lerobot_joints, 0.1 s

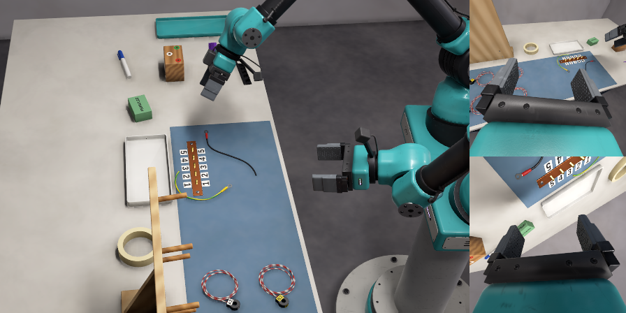R joints -10 40 96 0 16 9, 729 -135 955, 46 38 -81, -4 91 40, 94. L joints 20 10 145 148 53 -14, 483 255 1067, 96 -18 -21, -21 -97 -11, 94. Camera 724 1271 2131, -4 -70 -71, -100 1 4
{"right_j1.pos": -9.9, "right_j2.pos": 40.4, "right_j3.pos": 95.8, "right_j4.pos": -0.4, "right_j5.pos": 16.2, "right_j6.pos": 8.8, "right_grip.pos": 100, "left_j1.pos": 20.4, "left_j2.pos": 9.8, "left_j3.pos": 145.4, "left_j4.pos": 147.8, "left_j5.pos": 53.2, "left_j6.pos": -13.6, "left_grip.pos": 100}

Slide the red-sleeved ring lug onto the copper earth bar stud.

{"right_j1.pos": -10.3, "right_j2.pos": 42.1, "right_j3.pos": 93.4, "right_j4.pos": -2.2, "right_j5.pos": 21.2, "right_j6.pos": -3.4, "right_grip.pos": 100, "left_j1.pos": 20.4, "left_j2.pos": 9.8, "left_j3.pos": 145.3, "left_j4.pos": 147.7, "left_j5.pos": 53.2, "left_j6.pos": -13.5, "left_grip.pos": 100}
